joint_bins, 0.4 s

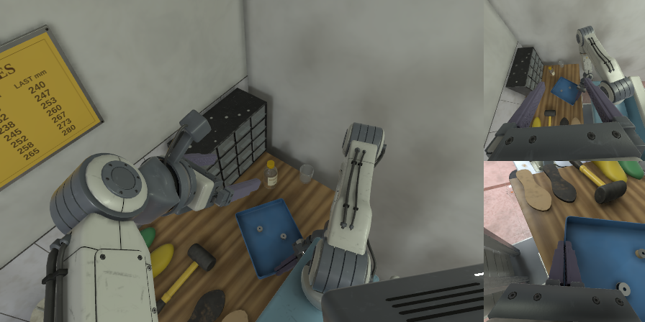R joints 71 78 137 92 34 -52, 434 -218 73, 37 61 -70, 86 -52 0, 2. L joints -34 -15 99 38 67 121, 491 -123 695, 7 -73 -68, -100 -6 -3, 80. Torso joints 962. Camera 274 71 1087, 43 -44 -78, -77 -64 -6

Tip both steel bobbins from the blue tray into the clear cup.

129 122 131 123 127 133 0 128 128 128 128 128 128 255 128
